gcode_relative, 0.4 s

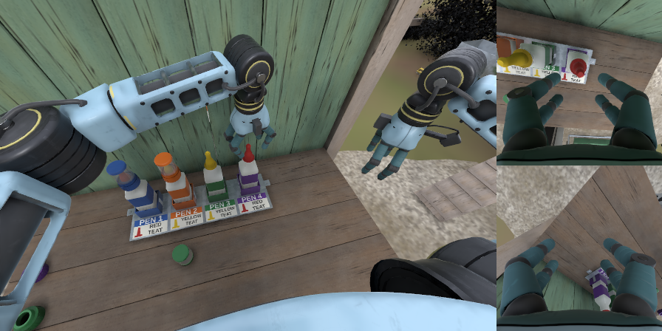R 344 -411 240, 0 1 -100, -73 68 0, 67, tips 19 -42 131, 19 42 131, -19 42 131, -19 -42 131. L 467 -109 250, 12 -5 -99, 17 -98 7, 51, tips 18 34 131, 19 -34 131, -19 -34 131, -19 34 131. Base. Camera 126 -21 611, 60 -14 -79, -24 -97 0

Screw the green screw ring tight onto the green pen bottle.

T1 G91 G1 X0.0 Y-0.3 Z-0.1 A0.0 B0.0 C0.0 S68.1
T2 G91 G1 X-27.0 Y71.9 Z-4.9 A0.2 B1.2 C1.0 S52.5
